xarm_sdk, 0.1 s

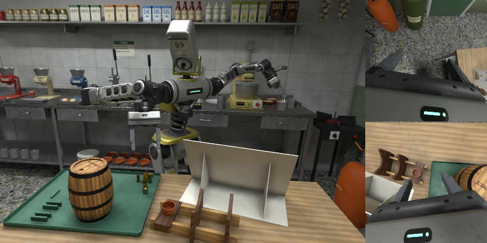R 375 -471 1084, 41 -22 -88, -47 -88 0, 75. L 376 474 1166, 55 29 -79, 46 -89 0, 110. Base. Camera 1020 -856 1403, -73 62 -29, 64 76 2
right.set_servo_cartesian([374.8, -471.5, 1084.2, 179.8, -28.0, -28.1])
right.set_gripper_position(578)
left.set_servo_cartesian([376.5, 474.0, 1165.7, 179.9, -38.2, 27.8])
left.set_gripper_position(850)
base.move(0.0, 0.0, 0.0)

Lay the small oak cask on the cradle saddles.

right.set_servo_cartesian([371.8, -472.9, 1085.3, 179.9, -28.1, -28.2])
left.set_servo_cartesian([375.8, 472.9, 1166.8, 179.8, -38.4, 27.8])
base.move(-24.4, 0.9, -4.2)
